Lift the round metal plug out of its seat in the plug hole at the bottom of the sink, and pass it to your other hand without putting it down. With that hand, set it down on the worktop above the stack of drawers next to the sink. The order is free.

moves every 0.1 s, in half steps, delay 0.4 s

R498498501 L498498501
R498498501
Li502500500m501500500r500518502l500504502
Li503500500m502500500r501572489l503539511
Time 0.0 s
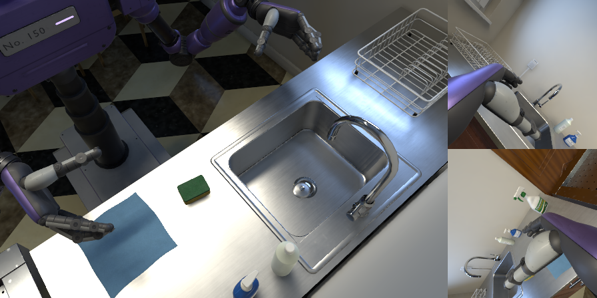C559 R411703343597507522518540410168t526482716i537682718m507683719r478684713l451681680e266785366 L548716486496513401401509505168t526518716i537318718m507317719r478316713l451319680e434799578

Li504500500m503500500r503602448l510593492
Lm503500500r504584408l513604443
Lr503536421l508563421
Lr501506460l502515440
Ll500498479
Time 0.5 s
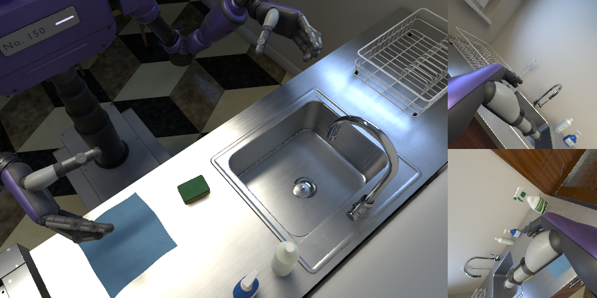C559 R411703343597507523518540410168t526482716i537682718m507683719r478684713l451681680e266784366 L548716486496513401401509506168t526518716i539318718m509317719r478371708l453348690e434799578

Lr501500497l502501495
Ri499500500m500497500 Ll501500497
Ri496500500m500466497r500482502l500496502 Ll501500497
Ri493500499m501423474r501428488l503461511
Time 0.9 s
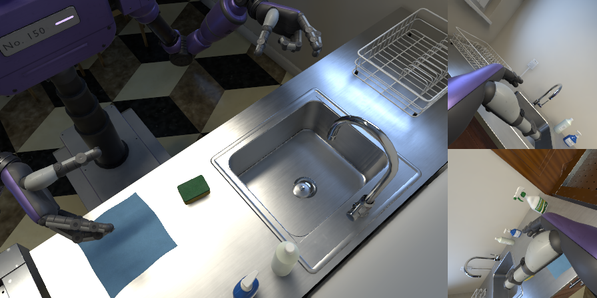C559 R411703343597507523518540410168t526482716i537682718m507683719r478684713l451681680e266784366 L548716486496513401401508505168t526519716i541318718m511317719r482430618l462433610e434799578

Ri492500499m503407433r503398448l510407492 Ll501499498
Ri494501499m503436426r504416408l513396443 Ll500499498
Rm503475450r503464422l508437421
Ri499500500m501494481r501494460l502485440
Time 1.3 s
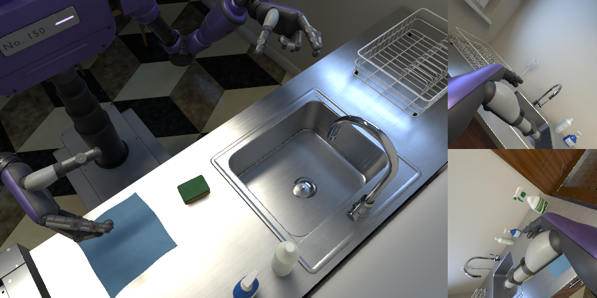C559 R411703343597507523518540410153t526482716i533682718m507640713r478653714l452668686e266784366 L548716486496513401401509505168t526519716i541318718m511317719r483430616l463433607e434799578

Rm501499489l500502479
Rm500500492r501501497l502499495
Rl501500497
Rl500502495
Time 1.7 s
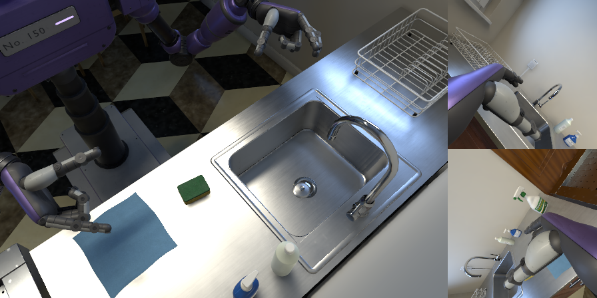C559 R411703343597507523518540410122t526481716i527683717m511577639r482570621l463565620e266784366 L548716486496513401401509505168t526519716i541318718m511317719r483430616l463432605e434799578

Rl500502496
hold
hold
hold
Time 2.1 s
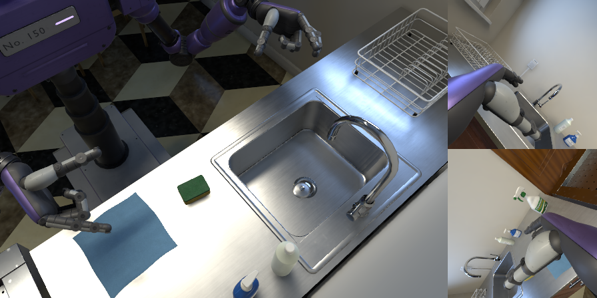C559 R411703343597507523518540410122t526481716i527683717m511576630r483571616l463567606e266784366 L548716486496513401401509505168t526519716i541318718m511317719r483430616l463432605e434799578

hold
hold
hold
hold
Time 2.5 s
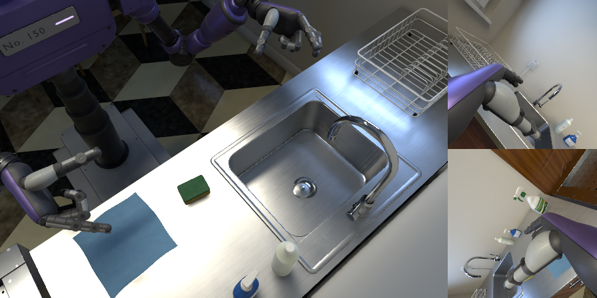C559 R411703343597507523518540410122t526481716i527683717m511576630r483571616l463568604e266784366 L548716486496513401401509505168t526519716i541318718m511317719r483430616l463432605e434799578

hold
hold
hold
hold
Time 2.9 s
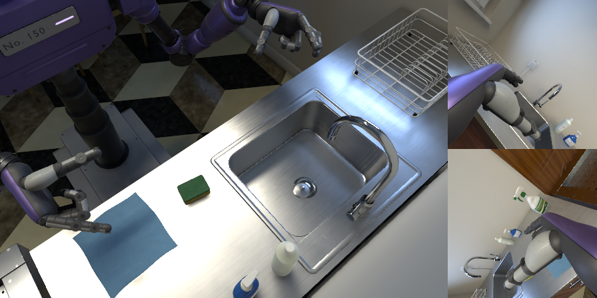C559 R411703343597507523518540410122t526481716i527683717m511576630r483571616l463568604e266785366 L548716486496513401401509505168t526519716i541318718m511317719r483430616l463432605e434799578

hold
hold
hold
hold
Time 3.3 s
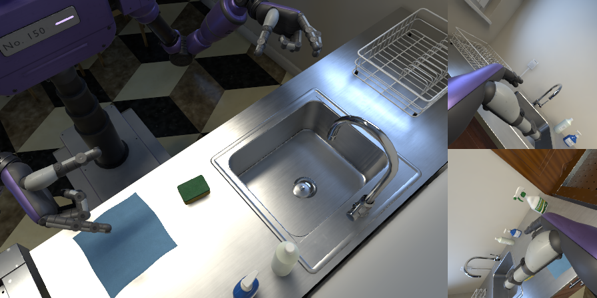C559 R411703343597507523518540410122t526481716i527683717m511576630r483571616l463568604e266785366 L548716486496513401401509505168t526519716i541318718m511317719r483430616l463432605e434799578

hold
hold
hold
hold
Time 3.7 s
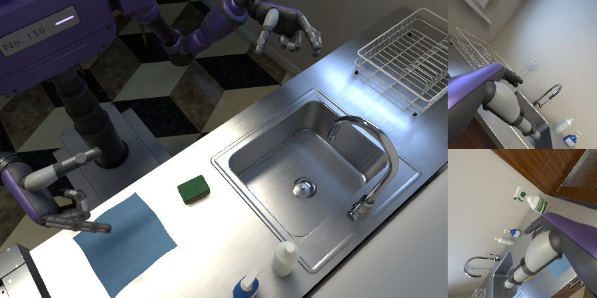C559 R411703343597507523518540410122t526481716i527683717m511576630r483571616l463568604e266785366 L548716486496513401401509505168t526519716i541318718m511317719r483430616l463432605e434799578

Rt500507501i500485502 L511502479506504495500t500493502i500511501m500508500
Rt500512501i500481502 L526508449514508492500t500488502i500515501m500512500
Rt500513501i500484501 L533512423523512490500i500513500m500512500
Rt500513500i500488500 L536516413527514486500t500489500i500511500m500512500
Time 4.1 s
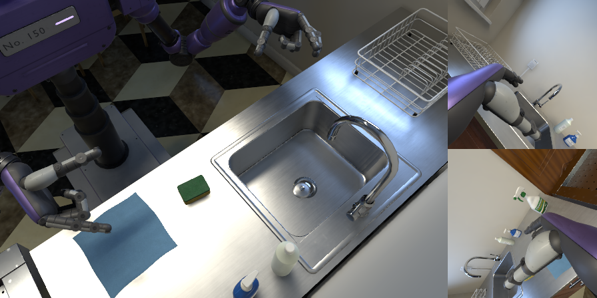C559 R411703343597507523518540410122t526481716i527683717m511576630r483571616l463568604e266785366 L548716486496513401401509505168t526519716i541318718m511317719r483430616l463432605e434799578

Rt500513500i500488500 L532516414530514484500t500491499i500512500m500512500
Rt500513500i500488500 L526518416532512482500t500491499i500512500m500512500e597450487
Rt500513500i500488500 L520520418531510481500t500490500i500511500m500512500
Rt500512500i500488500 L514522418529510482500t500488500i500512500m500512500
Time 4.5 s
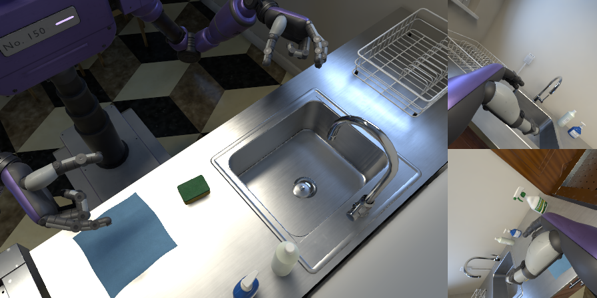C559 R411703343597507522518540410098t526495718i527663719m511576630r483571616l463568604e266785366 L554719473489525404402514515148t527507718i541334719m511330719r483430615l463432605e444795579

Rt500511500i500489500 L508526423529510482500t500488500i500512500m500512500
Rt500511500i500495500 L506528427529510482500t500489500i500512500m500512500
Rt500499500 L502528428528510481500t500489500i500512500m500512500
Rt500505500i500492500m500500498r500500498l501500498 L499530427528512481500t500489500i500512500m500512500
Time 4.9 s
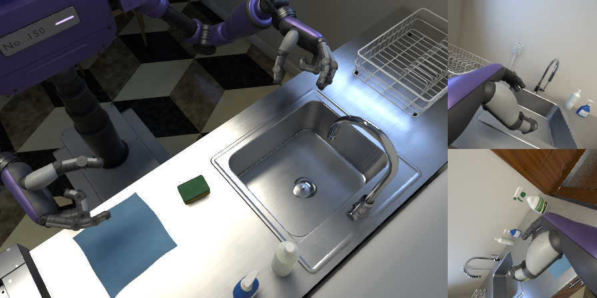C559 R411703343597508522517540410073t527512718i527646719m511576630r483571616l463568604e266785366 L559725455480548414408520532119t527494718i541350719m511346719r483430615l463432605e465783580

Rt500502500i500498500m500501500r500499500l501500500 L496534430528512481500t500490500i500512500m500512500
Rt500505500m500500501 L494536434528512481500t500490500i500512500m500512500
Rt500503500l500500501 L491540433525512480500t500490500i500512500m500512500
Rt500503500 L491542433525512480500t500490500i500512500m500512500
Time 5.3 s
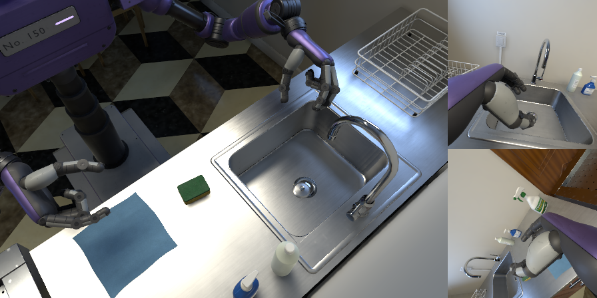C559 R411703343597508522517540410061t526520718i527639719m511576630r483571616l463568604e266785366 L560733439478568430415522548088t527479718i541366720m511362719r483430615l463432605e481771578

L489548435525512480500t500490500i500512500m500512500
L491550436525514480500t500489500i500506500m500511500
L489554435525514480500t500489500i500504500m500505500
L494558434525514480500t499489500m500504500
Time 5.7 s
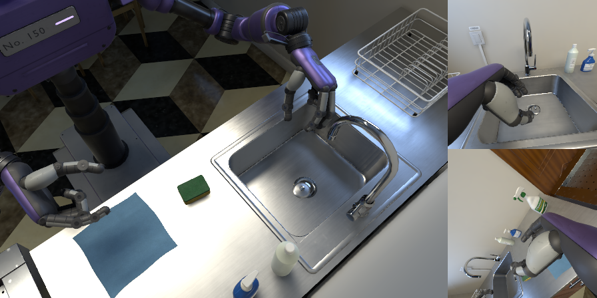C559 R411703343597508522517540410054t527526718i527637719m511576630r483570616l463568604e266785366 L559745423480587454426517565056t527464718i541384720m511380719r483430615l463432605e496757567

L497566434525514480500t500498499i500503499m500502499
L501570433522514480500t500491497i500506498m500507498r500499497l501499497
L507576434522514480500t500499500i501500500m501500500r500499500l500499500
L512576435521514481500t501491499i500502500m500503499r500499498l500499498
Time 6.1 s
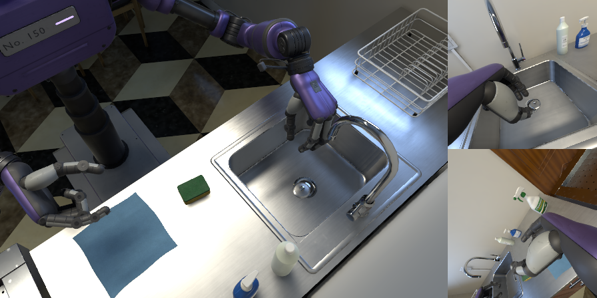C559 R411703343597508522517540410054t527527718i527637719m511576630r483570616l463568604e266785366 L558758410487596477436509577034t527451718i541391720m511390719r483430615l463432605e503750552

L517570444512508486500t501485497i499506499m500506498r499499495l501499496
L520562454501502492500t500500501i500498501m500498501r500500501l501501501
L519550470i500495501l500501502
L517540476r500500504
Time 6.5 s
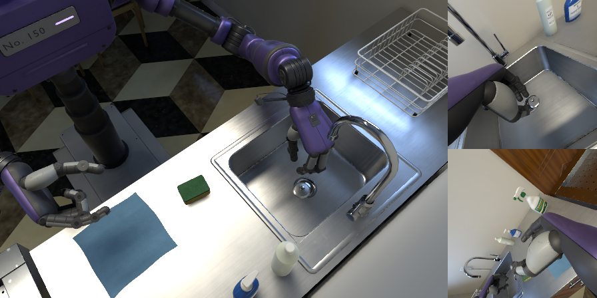C559 R411703343597508522517540410054t527527718i527637719m511576630r483570616l463568604e266784366 L560775397496600499447499585025t527445717i542394719m511393718r483429614l462431604e504746533

L507522487l500500501
L500506497
hold
L500496503498500497500
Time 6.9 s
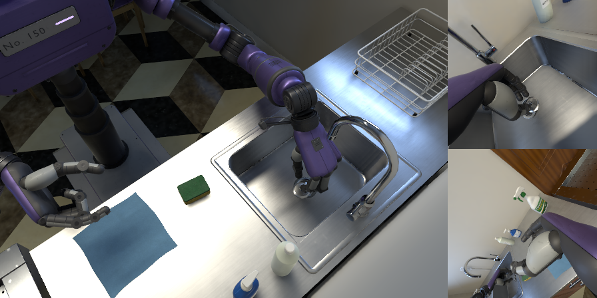C559 R411703343597508522518540410054t527527718i527637719m511576630r483570616l463568604e266784366 L565787389498600502448497586026t527444718i541392719m511392719r483429615l462432604e502746524

L498500501
hold
hold
R497496505 L498494504
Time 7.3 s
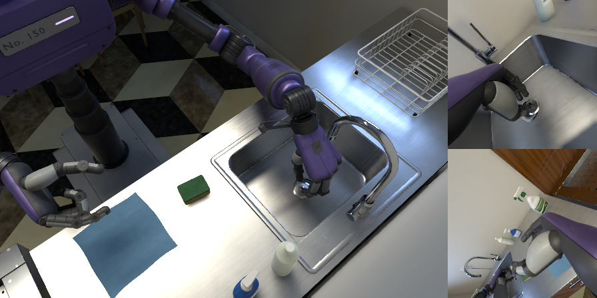C559 R411703343597507523518540410054t527527718i527637719m511576630r483570616l463568604e266784366 L566788389499600500448500585027t526445718i541391720m511391719r483429615l462432604e501748525

R497496505 L497494502
hold
L498496501
hold
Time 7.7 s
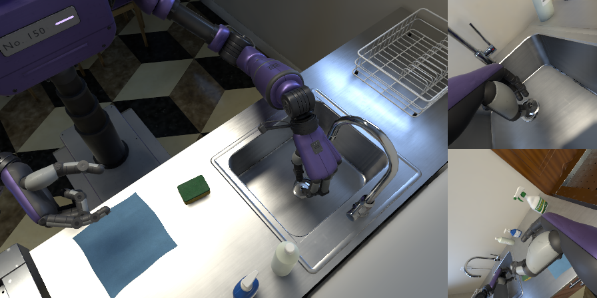C559 R411703343597507523518540410054t527527718i527637719m511576630r483570616l463568604e266785366 L566788389500600500448500586027t527445718i541391720m511391719r483429615l462432604e501748526

hold
L500498503
L498504504
L498508504
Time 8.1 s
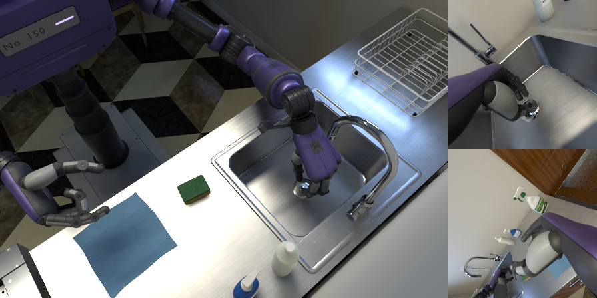C559 R411703343597507522518540410054t527527718i527637719m511576630r483570616l463568604e266784366 L565788389500600500448500586027t526445718i541391720m511391719r483429615l462432604e501748526

L498510504
L500508503
L498510504499498498500
L498510504
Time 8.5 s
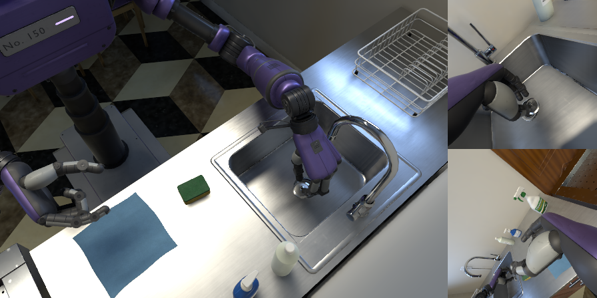C559 R411703343597507523518540410054t527527718i527637719m511576630r483570616l463568604e266784366 L565789389500600500448500586027t527445718i541391720m511391719r483429615l462432604e501748526

L498510501
L498508501
L498508501
L498508501
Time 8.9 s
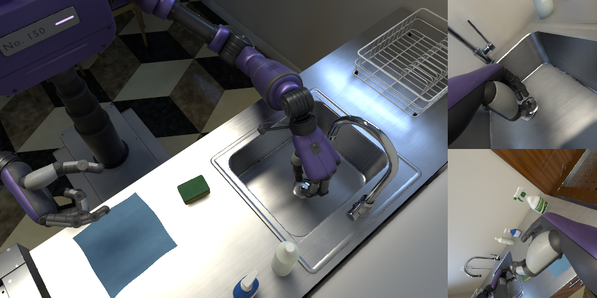C559 R411703343597507523518540410054t527527718i527637719m511576630r483570616l463568604e266784366 L565791389500600500447500585027t527445718i541391720m511391719r483429615l462432604e501749527

L498508501
L498508501
L500508503
L500508503
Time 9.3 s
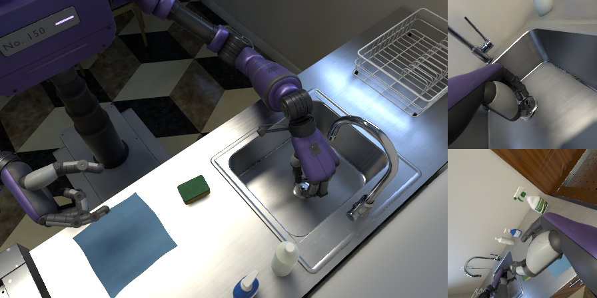C559 R411703343597507523518540410054t527527718i527637719m511576630r483570616l463568604e266784366 L566793389500600500447501585027t526445718i541391720m511391719r483429615l462432604e500750527

L497510502
L498510501
L500508503
L500508503
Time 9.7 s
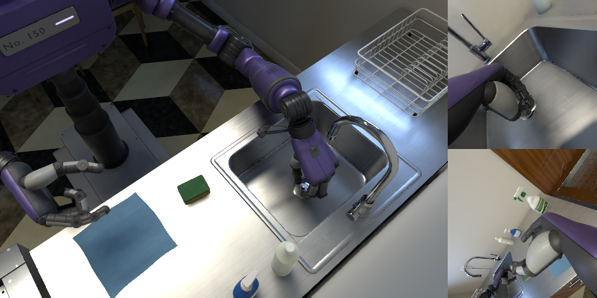C559 R411703343597507523518540410054t527527718i527637719m511576630r483570616l463568604e266784366 L566796389500600500448500585027t526445718i541391720m511391719r483429615l462432604e500751527

L497498502
hold
hold
hold
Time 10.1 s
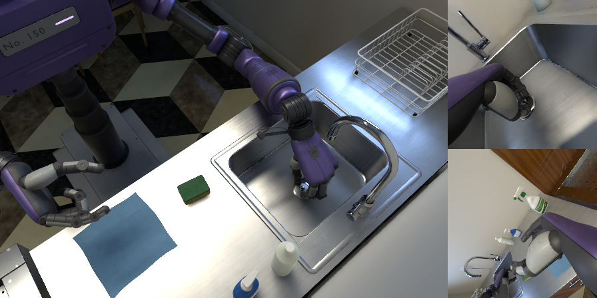C559 R410703343597507523518540410054t527527718i527637719m511576630r483570616l463568604e266784366 L566798389500600499447501585027t527445718i541391720m511391719r483429615l462432604e499752528

L500498503
hold
Lt499499500i500501500m500501500
Lt499495500i500505500m500505500
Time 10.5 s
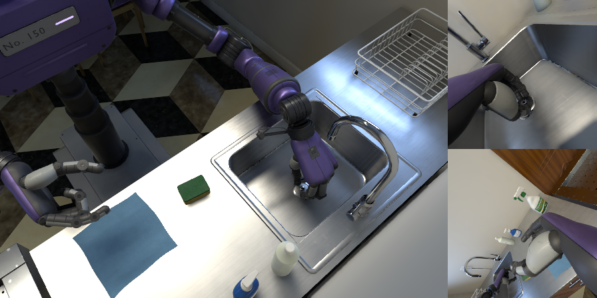C559 R410703343597507523518540410054t527527718i527637719m511576630r483570616l463568604e266784366 L565798389500600500447501585027t527445718i541391720m511391719r483429615l462432604e499752528

hold
Lt500495500i500506500m500505500
Lt500495500i500505500m500505500
Lt500495500i500506500m500505500
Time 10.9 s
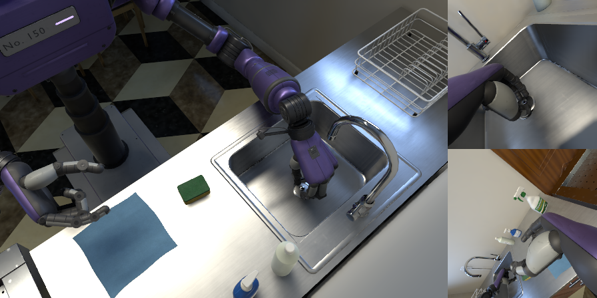C559 R410703343597507523518540410054t527527718i527637719m511576630r483570616l463568604e266784366 L565798389500600500447501585026t527444718i541392720m511392719r483429615l462432604e499752528

Lt500494500i500503500m500506500
Lt500499499m500501499
Lt501494497i499503498m500502498r500500499l501500498
Lt501489496i499506498m499505497r500500495l501499495
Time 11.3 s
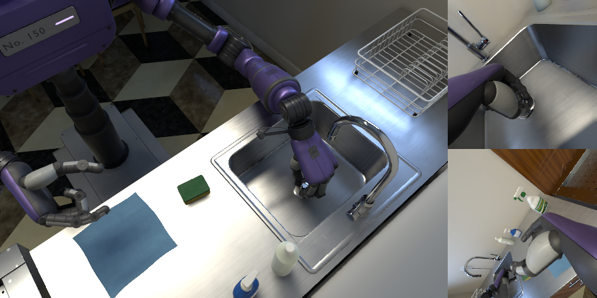C559 R410703343597507523518540410054t527527718i527637719m511576630r483570616l463568604e266784366 L565798389500600500447500585013t526438718i541400720m511400720r483429615l462432604e499752528

Lt501487497i499506498l502499495
R517498505494498502500 L492486509t501488497r500500495l501499496
R546498510487496506500 L483472521m500505498r500499495l501499496
R574496516480492510500 L473452534t501488497i499506498r500499495l501499496
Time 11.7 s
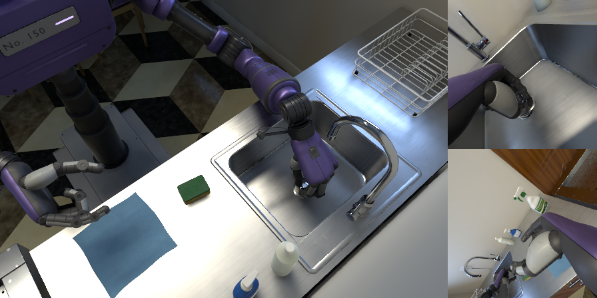C559 R411703343597507523518540410054t527527718i527637719m511576630r483570616l463568604e266784366 L565798389500600500447500585010t526437717i541401719m511401719r483429613l463431602e499752528

R593494521474490513500 L462436542m500506498r499499495l501499496
R597492520468490515500e568450454 L454420549r499499495l500499496
R597494520467490516500e565446454 L449414548t501488496m500506497r499499495l500499496
R592494520467490516500e565446459 L448410544r500499495l500499496
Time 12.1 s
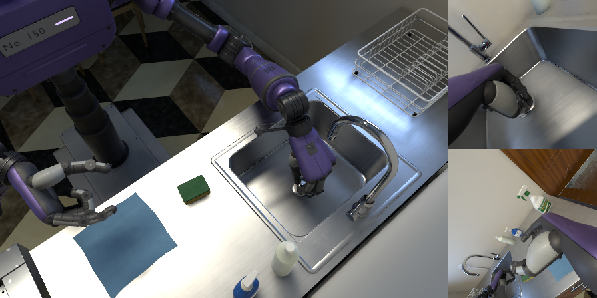C559 R417704344596512524519534408054t527527718i527637719m511576630r483570616l463568604e269783364 L563794392501600499447501585009t526436717i542401719m511401719r483429607l463430597e499752530

R589496519468490515500e562446466 L446410538
R586496519467490513500e561446470 L445406528i498507498r500498498l500498498
R586496519466490514500e560446473 L446402519504504505500
R584498520466490514500e561446477 L444402506495508507500r499497499
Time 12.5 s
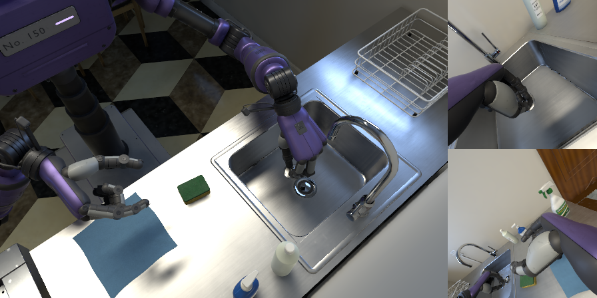C559 R441704349591531528525512404054t527527718i527637719m511576630r483570616l463568604e286770353 L552775403503600497447504585008t526436717i542401719m511401719r483428601l462428591e502751543

R584500520467490513500e560446483 L445404492482512506500
R584502520467490513500e561446487 L449412474474516505500
R584502520467490513500e562446492 L454422457468516505500
R586506519467490513500e563446496 L461436444467516506500
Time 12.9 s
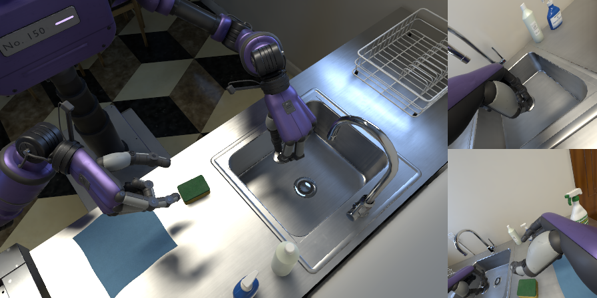C559 R460706352584548526534491406054t527527718i527637719m511576630r483570616l463568604e300757346 L540755407503600494448506585008t526436717i542402720m511401719r483426598l462426589e504747544

R589512519467490513500e562448502 L467448435465516504500
R592516520467490513500e563450509 L470460427464516503500
R593522521467490510500e565452515 L473470420461514502500
R593528521469490509500 L478478420464512503500
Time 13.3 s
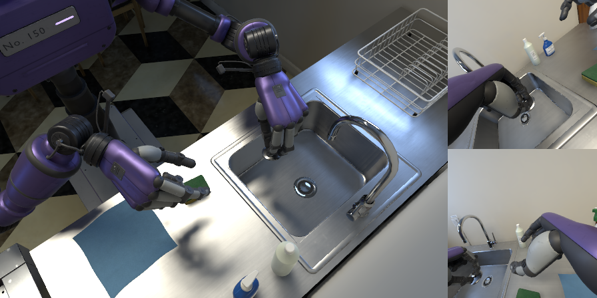C559 R478708356575564519544474414054t527527718i527637719m511576630r483570616l463568604e313744344 L530739397499596472458525587008t526436717i542402720m511401719r482425598l461426589e502750543

R588538518471492508500 L481488424468510502500
R577542513478494504500 L485490433473508501500
R559544510487498500500 L485494446478504502500
R543544507495500497500e523512526 L490494465483502501500
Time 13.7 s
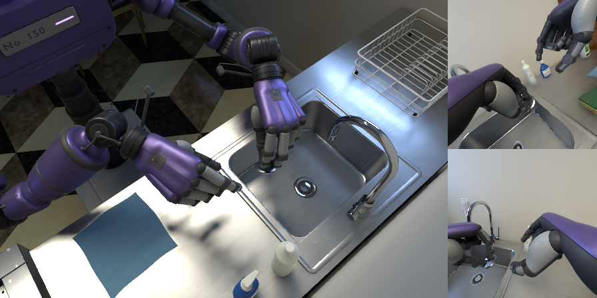C559 R498715359565575509556461427054t527527718i527637719m511576630r483570616l463568604e327731346 L524732379493587451468545583008t526436717i542402720m511401719r482425598l461426589e496758537

R534542504
R527536502 L497494500
R521530504499502496500
R515520503
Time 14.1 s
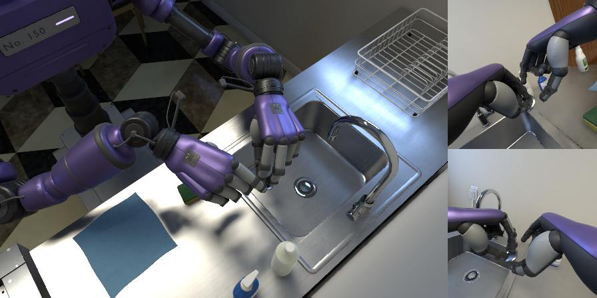C559 R511724360561579503561456434054t527527718i527637719m511576630r483570616l463568604e335728350 L522731367489580441471554579008t526436717i542402720m511401719r482425598l461426589e493762531

R511514504
R507508502
hold
hold
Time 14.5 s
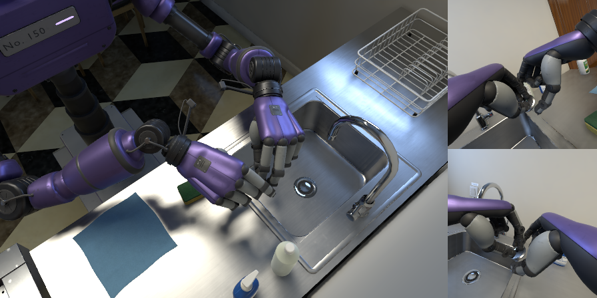C559 R518732360562579502560455434054t527527718i527637719m511576630r483570616l463568604e338730354 L521730365490578439471557577008t526436717i542402720m511401719r482425598l461426589e491763531

L498498501
Rt500509500i500491500
Rt500512500i500488500
Rt500511500i500488500
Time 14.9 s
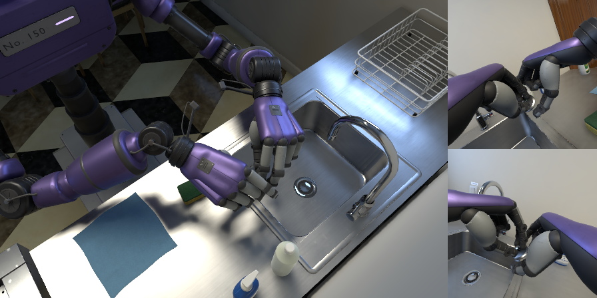C559 R519733360563578502559454434054t527527718i527637719m511576630r483570616l463568604e339732356 L522731365490578438471557577008t526436717i542402720m511401719r482425598l461426589e491764531

Rt499510500i499490500
Rt500499500i500498500m500500499
Rt500504499i500494499m500500496r499501496l501501497
Rt501509497i501489497m500499494r500500495l501501495
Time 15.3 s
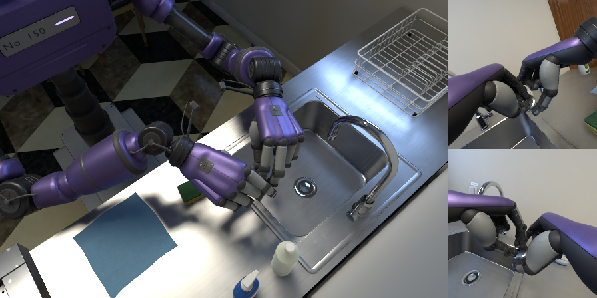C559 R519733360563578502559454434038t527537718i527627720m511576630r483570616l463568604e339732356 L522731365490578438471557577008t526436717i542402720m511401719r482425598l461426589e491764531

Rt501512498i501488497m500499494r500500495
Rt501515498i502484497m500500494r500500495l501501496
Rm500500494r500501495l501501496
Ri501485498m500500495r500501495l501501496
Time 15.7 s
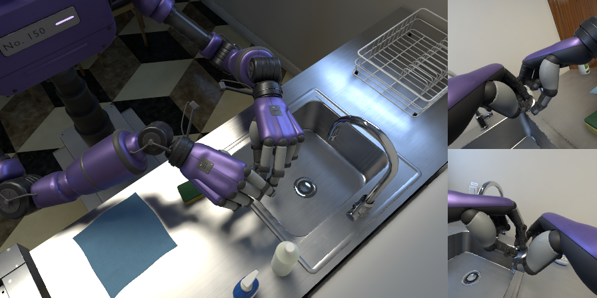C559 R519733360563578502559454434037t527537717i527625720m511576626r483570612l463569601e339732356 L522731365490578438471557577008t526436717i542402720m511401719r482425598l461426589e491764531

Rm500500495r500501495l500501496
Rm500500495r499501495l500501496 Lm500505498
Ri502484497m500500495r499501495l500501496 Lt501495499i499503499m500502499
Rm500501496r499501496l500501496 Lt500501500i500499500m500499500l500500501
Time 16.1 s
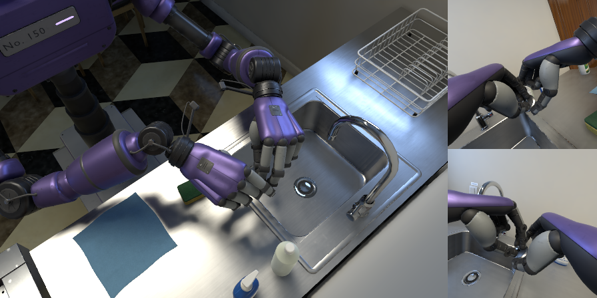C559 R519733360563578502559454434036t527538718i527625719m511575618r483571606l463570596e339732356 L522731365490578438471557577008t526436717i542402720m511401719r482425598l461426589e491764531

Lt500502500i500498500m500498500l500500501
Rm500502498r500503498l500501498 Lt500503500i500497500m500497500l501500500
Rm500503498 Lt500503500i500496500m500496500l501500499
Lt500503500
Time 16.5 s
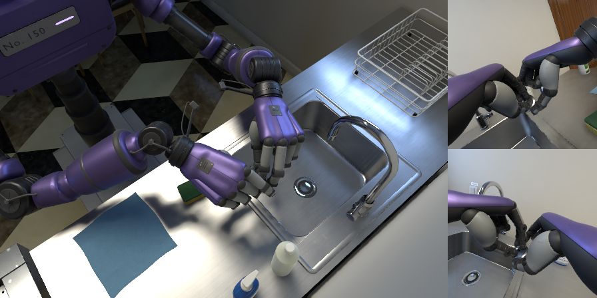C559 R519733360563578502559454434036t526538718i526624720m511576612r483571600l462572591e339732356 L522731365490578438471557577010t526437718i542401720m511400719r482425598l461426589e491764531

Rt500515497i502485497r499502499 Li500496500m500498500r500501502l501501502
Lm500499500r501501503l500501502
L499488511r501501503l500501503
L501472524r501501503l500501503
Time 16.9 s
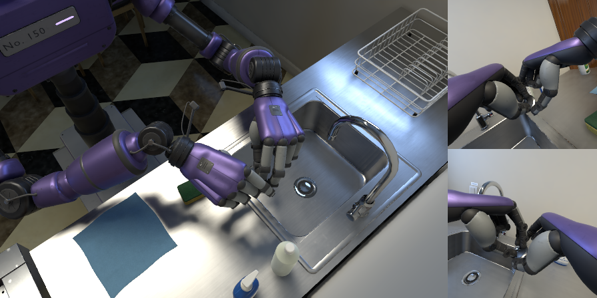C559 R519733360563578502559454434037t527538718i526624720m511579610r483574598l461573589e339732356 L522731365490578438471557577017t526440718i542398720m511397719r482425598l461426589e491764531

L503456546r500501503
L502450564m500499500r500501503l502504506
R484496492504500502500 L499454577r499501503l501503506
R463494476508500504500 L497462581r499501503l501501504
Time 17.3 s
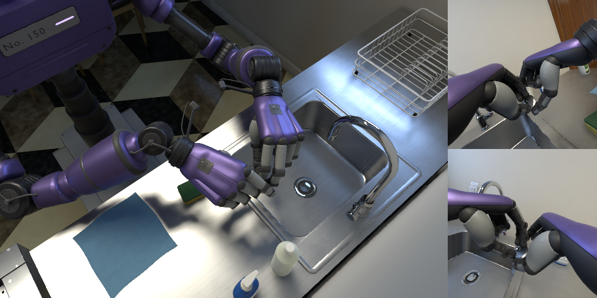C559 R519733360563578502559454433038t526538718i526624719m511579609r482575598l461573589e339732356 L522729367490578438471557577021t526442718i542394720m511395719r483426601l461427592e491764531

R440492456515500506500e462492461 L495474578r499501503l501500503
R424494442521498511500e450486450 L493486569r500500503l501500503
R418498435525498513500e446486451 L494492558r500500504l501500503
R417504433530498515500e447488455 L497496545r500500504l501500503
